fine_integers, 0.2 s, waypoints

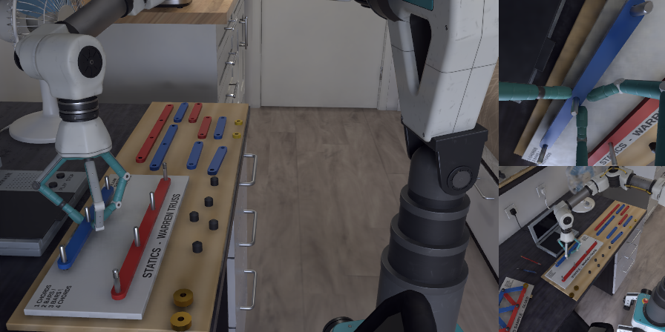R 610 -13 12, 1 11 -99, -97 25 2, 20, tips 0 -21 167, 11 8 168, -14 8 166. Base. Camera 495 778 513, -16 -88 -44, -98 19 0
60967,-1322,1209,-18746,24240,1326,2048,0,-2071,16701,1069,757,16759,-1392,812,16635,0,0,0

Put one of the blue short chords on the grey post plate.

60992,-1266,665,-18721,24210,1381,569,0,-1692,16558,904,353,16565,-1375,710,16608,-2,3,1
